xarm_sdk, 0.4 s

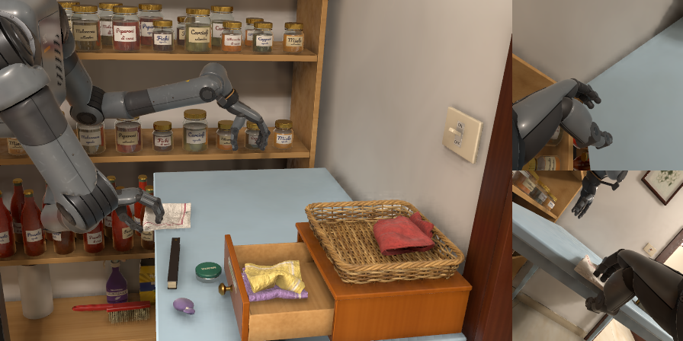R 299 134 -2, 58 1 -81, 81 4 58, 43, tips 17 18 124, 26 77 125, 6 78 125, -15 74 121. L 586 344 126, 0 -1 -100, -99 -12 0, 62, tips 17 -7 123, 27 -86 124, 6 -86 125, -16 -86 121. Base. Camera 342 -1144 630, 17 92 -36, 99 -16 4
right.set_servo_cartesian([299.0, 134.3, -2.3, 144.4, 0.6, 92.3])
right.set_gripper_position(382)
right.move_thumb(16.9, 18.0, 123.5)
right.move_index(26.3, 77.3, 124.9)
right.move_middle(5.6, 78.0, 124.6)
right.move_ring(-15.0, 74.4, 120.9)
left.set_servo_cartesian([586.1, 343.6, 126.3, 179.7, -0.5, -83.1])
left.set_gripper_position(553)
left.move_thumb(17.1, -7.3, 123.4)
left.move_index(27.1, -86.1, 124.4)
left.move_middle(5.6, -86.3, 124.6)
left.move_ring(-16.1, -86.3, 121.0)
base.move(0.0, 0.0, 0.0)

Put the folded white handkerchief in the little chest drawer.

right.set_servo_cartesian([306.0, 134.0, 1.9, 144.6, 0.6, 92.3])
right.set_gripper_position(298)
right.move_thumb(16.7, 21.5, 123.5)
right.move_index(25.8, 71.8, 124.9)
right.move_middle(5.6, 72.8, 124.6)
right.move_ring(-14.9, 70.3, 120.9)
left.set_servo_cartesian([586.4, 343.5, 126.3, 179.7, -0.5, -83.1])
left.set_gripper_position(551)
left.move_thumb(17.3, -7.3, 123.4)
left.move_index(26.8, -86.4, 124.4)
left.move_middle(5.6, -86.7, 124.6)
left.move_ring(-15.8, -86.7, 121.0)
